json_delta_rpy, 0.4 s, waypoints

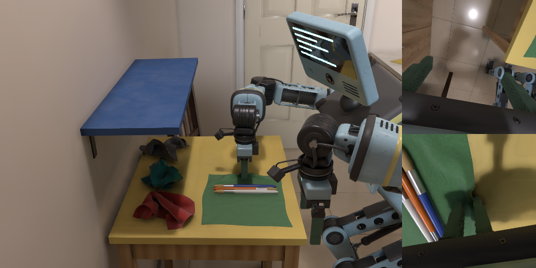R 517 30 18, 0 2 -100, -4 -100 -2, 16. L 391 453 159, 0 0 -100, 0 -100 0, 110. Base. Camera 561 1156 715, 8 -90 -44, -100 -6 -5

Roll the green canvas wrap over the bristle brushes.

{"right": {"position": {"x": -0.6, "y": -10.2, "z": 0.0}, "grip": 0.31}, "left": {"position": {"x": 0.0, "y": -0.2, "z": 0.1}}, "base": {"forward": -0.1, "left": -0.2, "turn_left": 0.0}}
